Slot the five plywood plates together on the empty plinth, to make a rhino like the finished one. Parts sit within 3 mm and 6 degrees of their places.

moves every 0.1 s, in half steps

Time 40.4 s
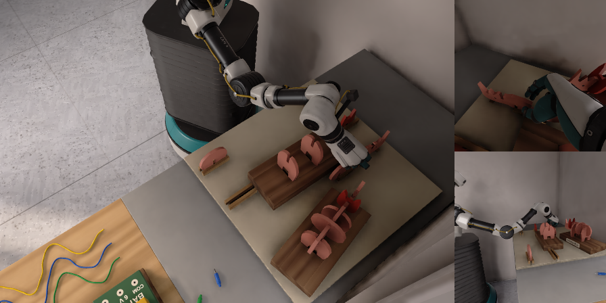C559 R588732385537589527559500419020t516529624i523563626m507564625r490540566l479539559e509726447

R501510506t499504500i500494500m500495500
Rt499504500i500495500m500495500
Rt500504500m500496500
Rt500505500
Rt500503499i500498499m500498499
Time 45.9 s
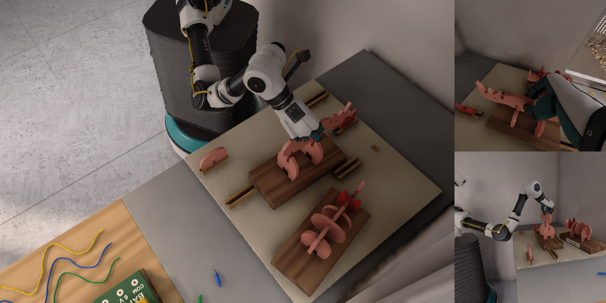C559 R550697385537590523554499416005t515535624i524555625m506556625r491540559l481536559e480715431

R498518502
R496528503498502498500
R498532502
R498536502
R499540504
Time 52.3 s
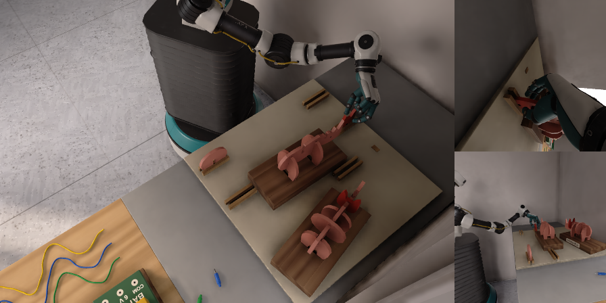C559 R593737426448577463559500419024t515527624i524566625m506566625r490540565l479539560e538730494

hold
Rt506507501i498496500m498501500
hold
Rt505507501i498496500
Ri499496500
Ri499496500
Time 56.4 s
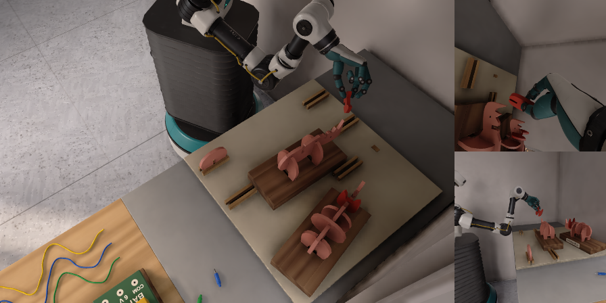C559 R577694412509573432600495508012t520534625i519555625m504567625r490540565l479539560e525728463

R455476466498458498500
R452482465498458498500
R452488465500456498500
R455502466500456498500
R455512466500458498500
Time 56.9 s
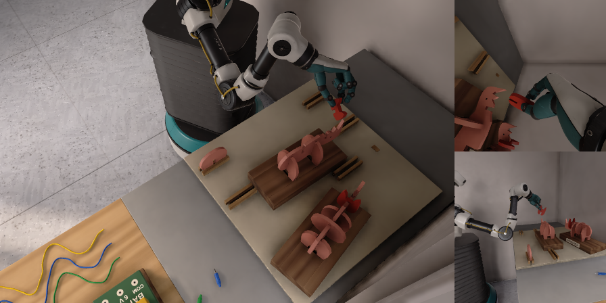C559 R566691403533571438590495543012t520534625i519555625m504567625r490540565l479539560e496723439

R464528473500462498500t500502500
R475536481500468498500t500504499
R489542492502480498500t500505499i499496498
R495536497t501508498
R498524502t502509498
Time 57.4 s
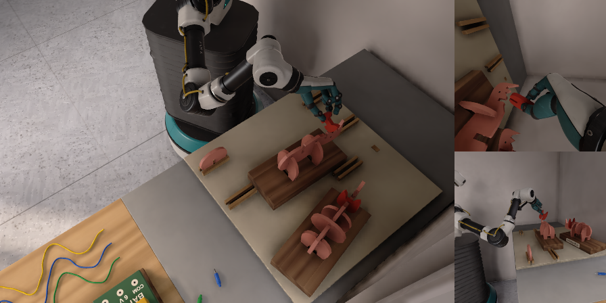C559 R561700398546571447579494561012t520534625i518555625m504567625r490540565l479539560e470719431

Rt502510497i500495498
hold
R500496502
hold
hold
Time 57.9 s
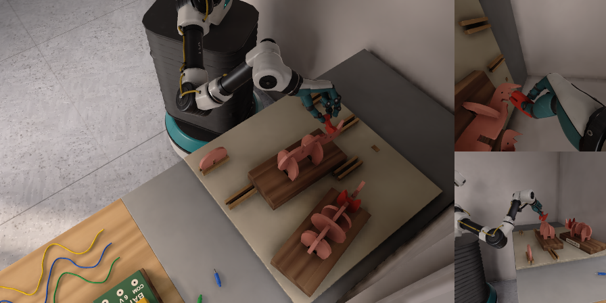C559 R561701399546571447579494561010t522537624i518556625m504567625r490540565l479539560e468719431

hold
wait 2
R499486504496498499500
R499476504490496499500
R497476505486496498500
R497486507482494499500
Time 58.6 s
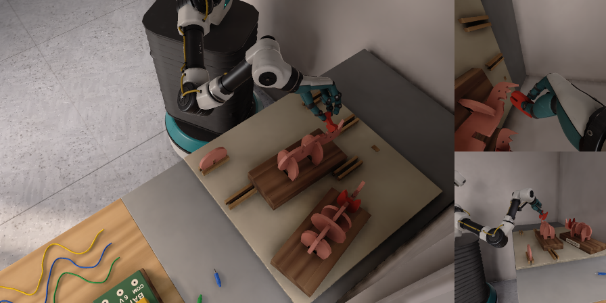C559 R562698399548568444578497563010t522537624i518556625m504567625r490540566l479539560e469719431

R497490507480494499500
R499492506480494499500
R499492504480494499500
R497492505480494499500
R497492505482494499500
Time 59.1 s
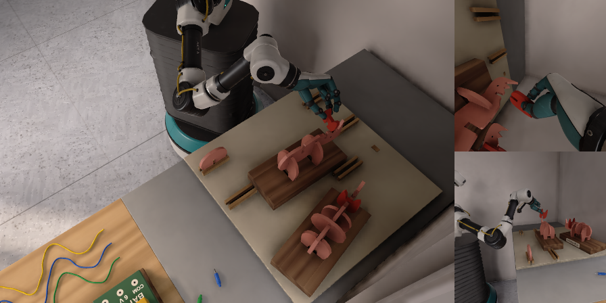C559 R561697399552557436574507566010t522537624i518556625m504567625r490540565l479539560e465718431

R499492506484494500500
hold
hold
hold
hold
hold
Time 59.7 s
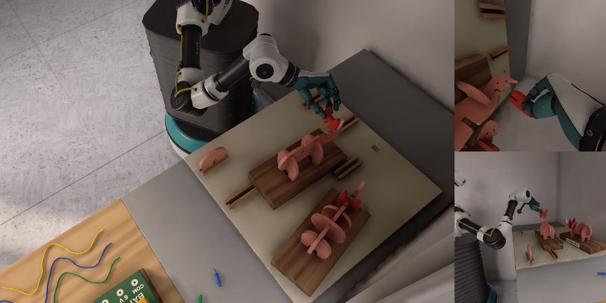C559 R561696399553553434573512568010t522537624i518556625m504567625r490540566l479539560e464718431

R503496506 B500500498
R509496507500498500500 B499500496
R516496510 B499500494
R520496513498496500500 B499500492
R527496516498496498500 B499500490
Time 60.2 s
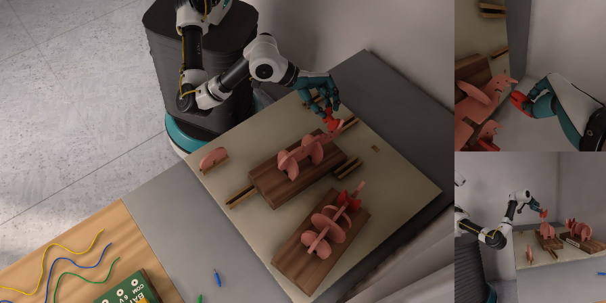C559 R561696399553552433573512568010t522537624i518556625m504567625r490540566l479539560e468722432

R531496518500494498500 B498501488
R535496519500494500500 B498501486
R538494523500494500500 B497501484
R544496524500494500500 B497500483
R546496524500492500500 B497500482
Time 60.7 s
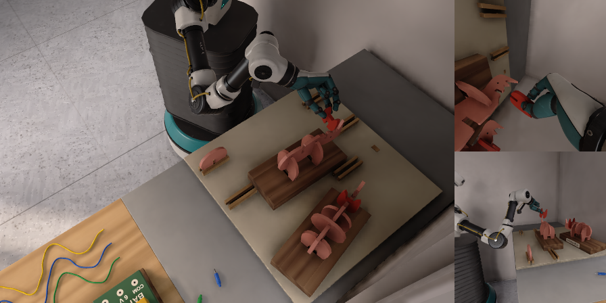C559 R561696399553552433573512567010t522537624i518556625m504567625r490540565l479539560e476727437

R550494525498492500500 B497500480
R555496528500492500500 B497501479
R557496532500490500500 B497501478
R559496532500490500500 B497501477
R559496532498490500500 B496501476
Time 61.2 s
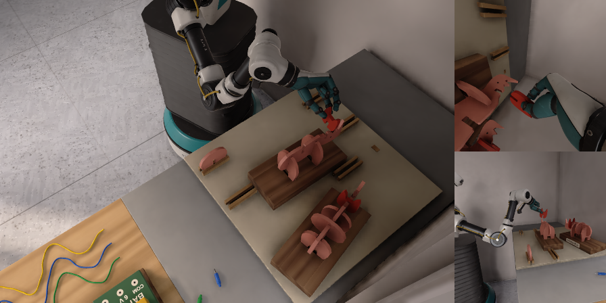C559 R561696399553553433573512567010t522537624i518556625m504567625r490540566l479539560e485729444

R561496531500490500500 B496501476
R562496533500490500500 B496501475
R565494533500490500500 B497501475
R563496533500490500500 B497501475
R563496533500488498500 B496500475
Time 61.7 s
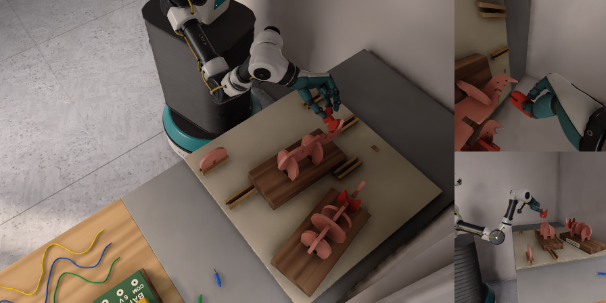C559 R561696399553553433573512567010t522537624i518556625m504567625r490540566l479539560e491727451

R561496531498488498500 B496500476
R559494532498490500500 B496501477
R559496532500490500500 B497501477
R559496532500490500500 B497501478
R552498527500492500500 B497501479
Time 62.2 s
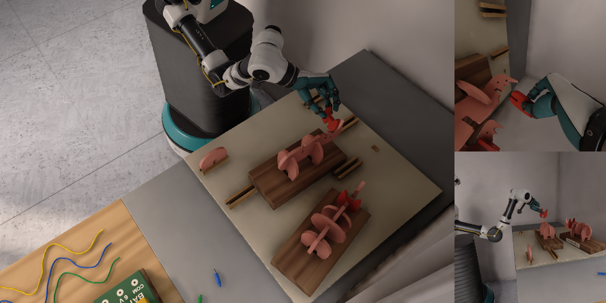C559 R561696399553552433573512568010t522537624i518556625m504567625r490540566l479539560e492724456

R550496527500492500500 B497501480
R546494526500492500500 B497500481
R544496524500492498500 B497500483
R539496520500494500500 B497500485
R535496519498494500500 B498501487
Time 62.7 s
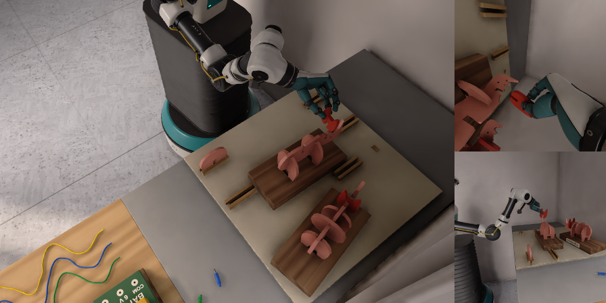C559 R561696399553552433573512567010t522537624i518556625m504567625r490540566l479539560e492721460

R531496518 B499501488
R527498516500496500500 B499500490
R522496513500496500500 B499500492
R513494508 B499500494
R509496507 B499500496
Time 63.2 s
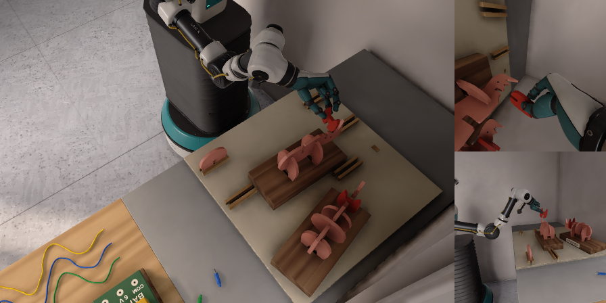C559 R561696399553552433573512567010t522537624i518556625m504567625r490540566l479539560e492719462

R505496505
hold
R501496504
hold
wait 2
R499500504494498499500
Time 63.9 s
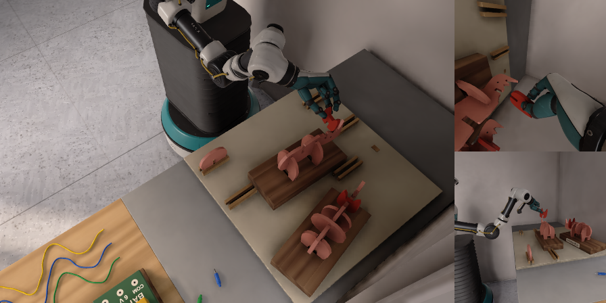C559 R561696399553552433573512567010t522537624i518556625m504567625r490540566l479539560e492719463

R499504506488496500500
R499506506484496498500
R499506506484494498500
R499508506484494498500
R499506506482494499500
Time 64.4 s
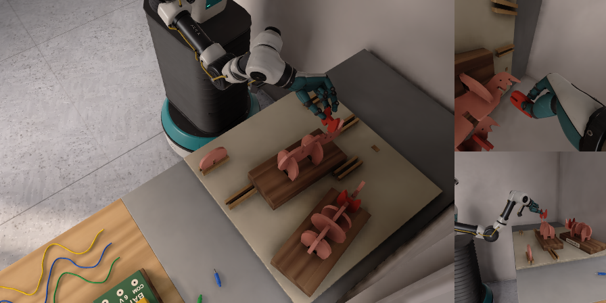C559 R561698399556542429570520568010t522537624i518556625m504567625r490540566l479539560e491724464

R499508506482494499500
R499508506484496498500
R501512504488496500500
R501512504492498499500
R501510504
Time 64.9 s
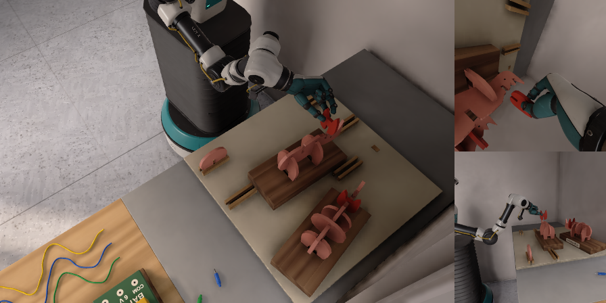C559 R561701400559534427568527568010t522537624i518556625m504567625r490540566l479539560e490729467

hold
hold
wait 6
R498504502498498500500
R498514502
R498526502
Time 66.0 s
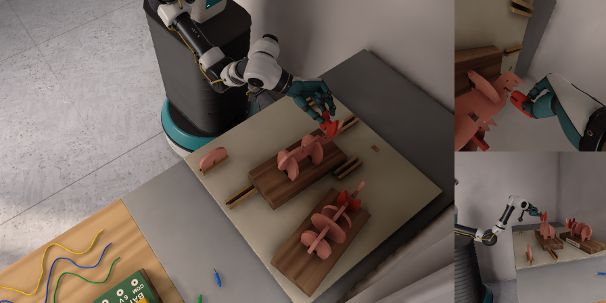C559 R561704400560533427568528568010t522537624i518556625m504567625r490540566l479539560e489731467

R500532502
R500538502
R500540502
R501540504
R501536504
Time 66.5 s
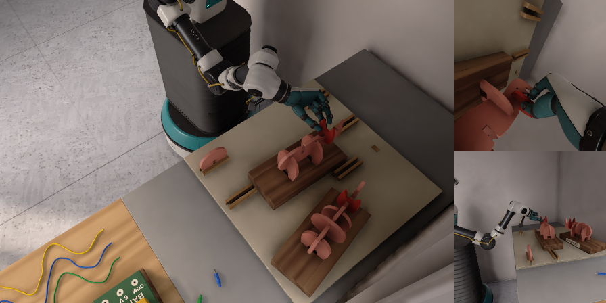C559 R561714400560533427568528568010t522537624i518557625m504567625r490540566l479539560e487737470

R501524504
hold
hold
hold
R500498502t499499500i500497499
R500500502t500501500i500499500
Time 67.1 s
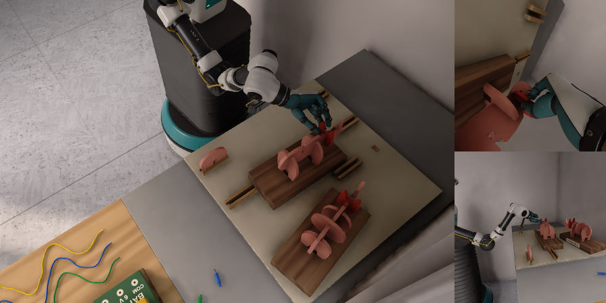C559 R561716400560533427568528568010t522536625i518556625m504567625r490540566l479539560e486739471

R498498502t500498500i500502500m500502500
R497494505t501497500i499505500m500505500
R490478516t499488500i500513500m500510500
R482460531t496488500i503512500m501505500
R474444542502502500500t495491500m502499500
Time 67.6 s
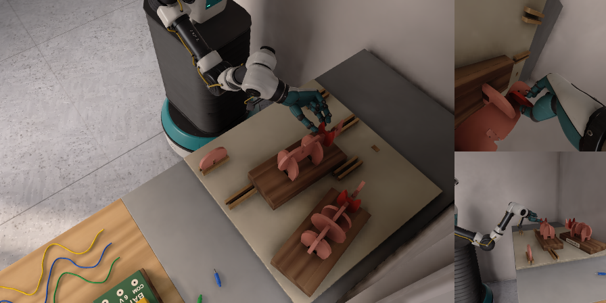C559 R559713402560533427568528568030t521527625i518568625m504575625r490540566l479539560e486739471

R469438547506504499500t495497500i504503500m502495500
R464436542516510498500i503500500m501496500
R461440534526516496500i503500500
R457444525531520493500
R454450519533522493500
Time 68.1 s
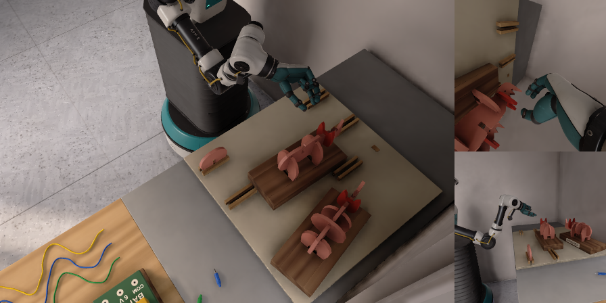C559 R550700411554543427575516564032t516523625i523570625m506570625r490540566l479539560e487736469

R451454513534522495500
R449456508536522495500
R445460500535522493500
R443464496535522493500
R440470493534522495500
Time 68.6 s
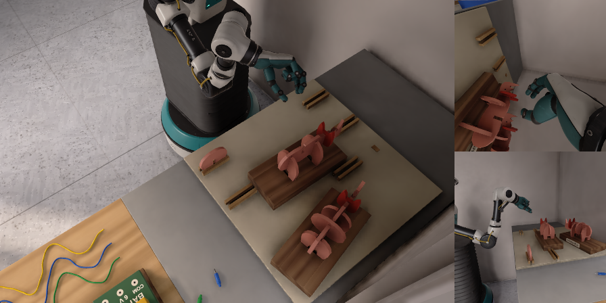C559 R536691412543561434586494551032t516523625i524570625m506570625r490540566l479539560e480730460

R442472490534522495500
R441476486534522495500
R441478482535522493500
R441482480535522493500
R440484476535522493500
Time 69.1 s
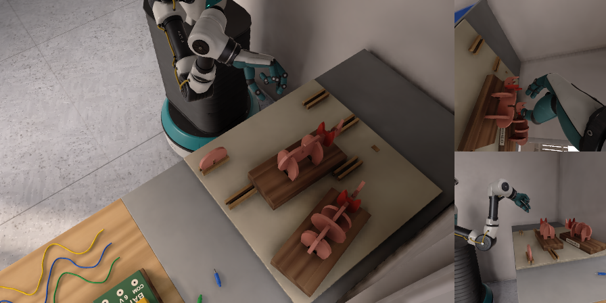C559 R521687408535577447593478529032t516523625i524570625m506570625r490540566l479539560e465725450

R440486476533522493500
R440490475533522493500
R442494474534522495500
R441496472534522495500
R441498470533522493500
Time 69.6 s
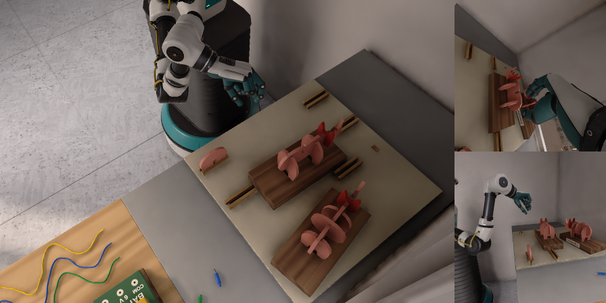C559 R506686402531588465595468504032t516523625i524570625m506570625r490540566l479539560e447720444

R441500468533522493500
R441504468535522493500
R443506468536522495500
R445510468534522495500
R447512467533522493500
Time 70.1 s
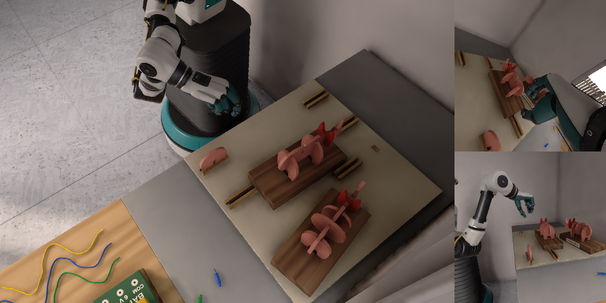C559 R492688394532594486591466476032t516523625i524570625m506570625r490540566l479539560e431716443

R447518469533522493500
R447520469533522493500
R447526469534522495500
R451530469534522495500
R455534470534522495500
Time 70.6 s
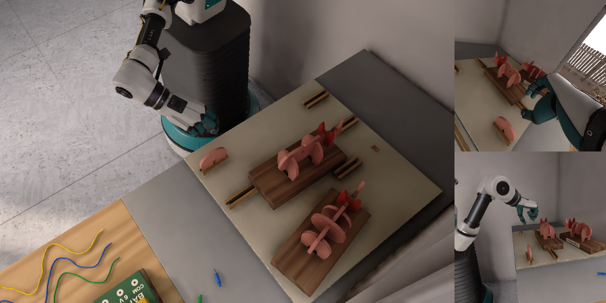C559 R479694386536593508582472450032t516523625i524570625m506570625r490540566l479539560e419713444

R458540474533522493500
R462546475533522493500
R467552479533522493500
R478556485534522495500
R485560492534522495500
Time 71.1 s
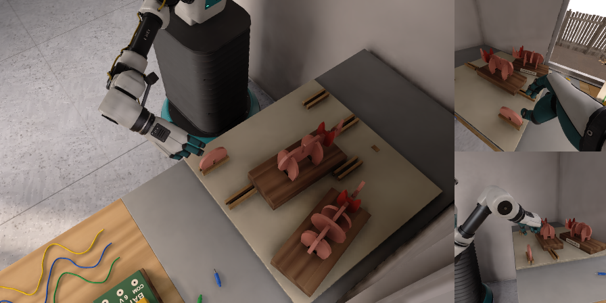C559 R471707380544586527570486430032t516523625i524570625m506570625r490540566l479539560e412714447

R496564499532520495500
R501566504530518496500
R509560509522514497500
R512550512512508498500
R510530511
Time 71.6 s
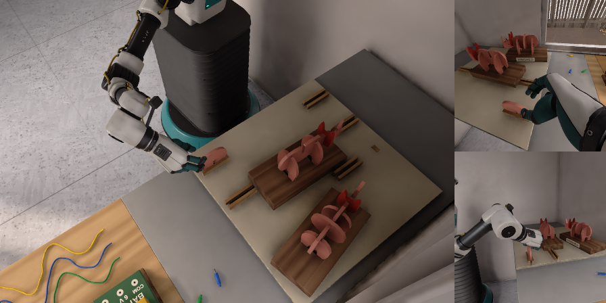C559 R472722381551577538559500420032t516523625i524570625m506570625r490540566l479539560e406719451

R505510507
hold
hold
hold
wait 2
R505510507t499506499i500495500m500495500
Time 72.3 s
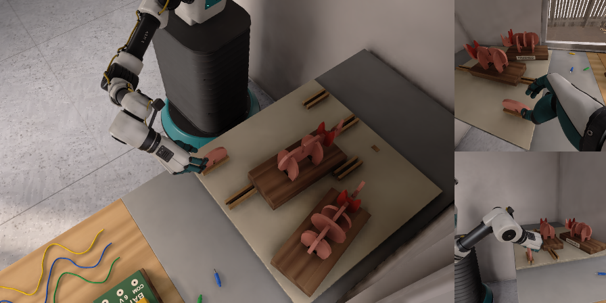C559 R472724381551577538559500420032t516523625i524570625m506570625r490540566l479539560e406720452

R510526511500502498500
R514538514t499506500i500495500m500495500
R516540516t500504500i500495500m500495500
R516538516t500503500i500495500m500495500
R514534514t500504500i500495500m500495500
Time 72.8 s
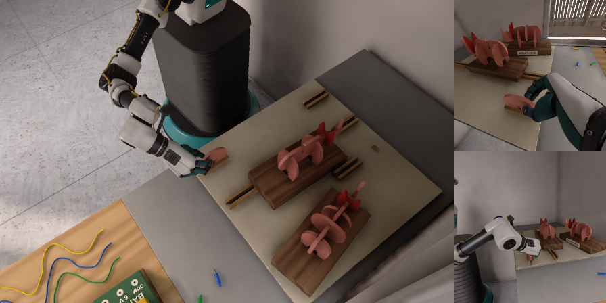C559 R476734384552576538559500419016t515531624i524562625m506562625r490540566l479539560e403723454

R507520509t500504500i500495500m500495500
R503506506t500504500i500495500m500495500
Rt500501500i500499500m500499500
Rt501508498i499496499m500496499l500501499
Rt501515495i499493497m500494497r500500497l500500498
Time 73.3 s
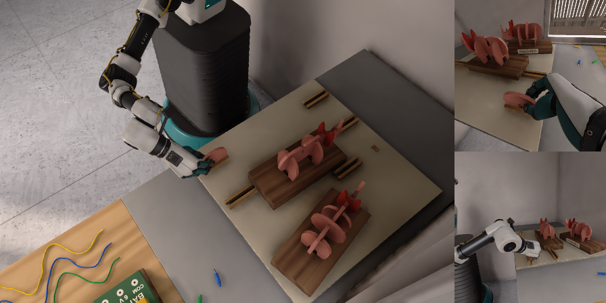C559 R477736385552576538559500419006t515536624i523557625m506557625r490540565l479539559e402724455

Rt502518494i498491497m499491496l501500497
Rt501516494m499492496r500500497l501500497
Rt501514495r500500497
Rt501513495m500493497r500500497l501500497
Rt501512496i499493497m500494497
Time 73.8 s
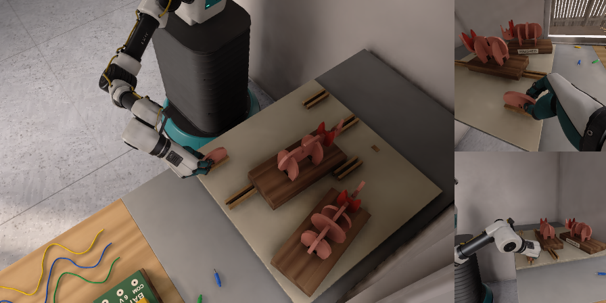C559 R477736385552576538559500419004t515537624i523556625m506556625r490540560l479539555e402724455

Rt501511496r500501497l500500498
Ri500494498l502498503
hold
Rt501512496i499494498
Rl501498503
hold
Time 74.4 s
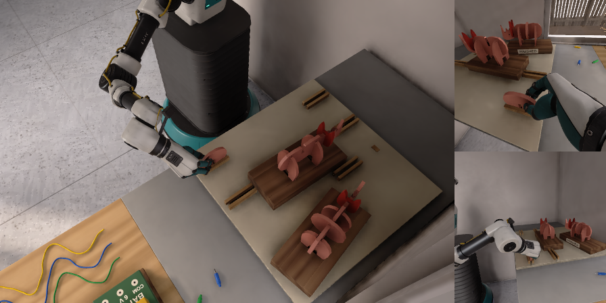C559 R477736385552576538559500419004t515537624i523556625m506556625r490541559l481535558e402724455

R501496504
hold
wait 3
R501478504
R501462504
R500450502
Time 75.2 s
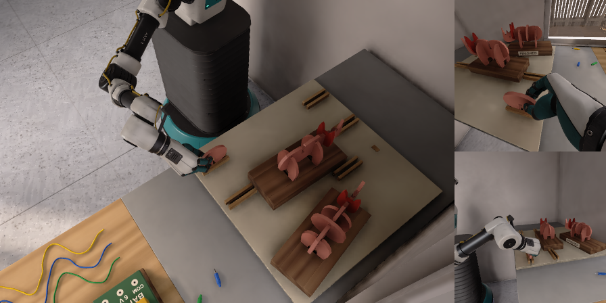C559 R477732385552576538559500419004t515537624i523556625m506556625r490541558l481535559e402723455

R498456502
R500470502
hold
R501494504
hold
hold
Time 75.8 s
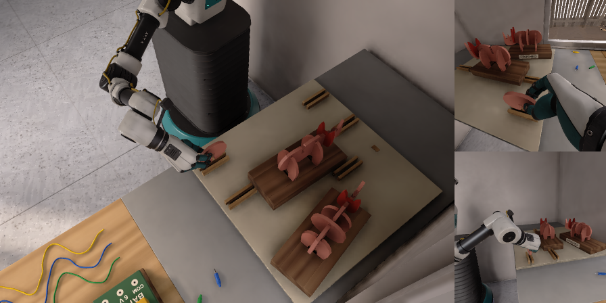C559 R477727385552576538559500419004t515537624i523556625m506556625r490541558l481535559e404722453

R505472503500508500500
R511450504500516500500
R523434507498526500500
R534434509498534500500
R542436510498540498500
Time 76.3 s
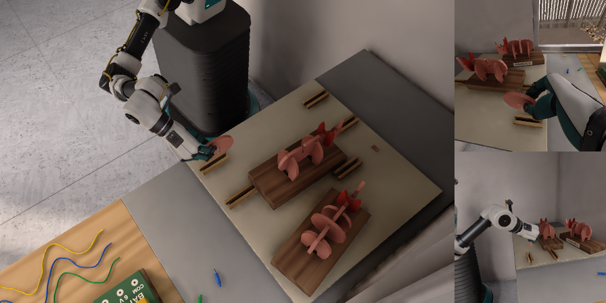C559 R482716385558577527542500409004t515537624i523556625m506556625r490541558l481535559e404721453

R546440509500542498500
R552444509500544498500
R556444508498544498500
R558448510498542500500
R560448509498542500500
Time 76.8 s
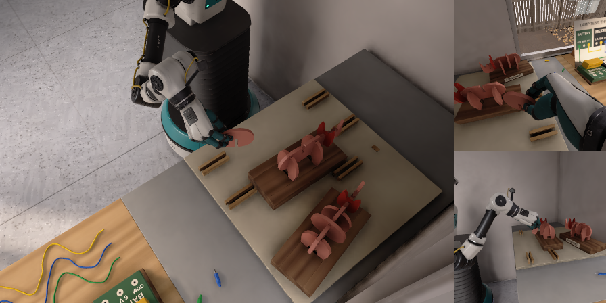C559 R495703385565576503507498400004t515537624i523556625m506556625r490541558l481535559e427730449

R562452511500542500500
R564454511500544500500
R566458510500542500500
R568460510498542500500
R568464510498542500500
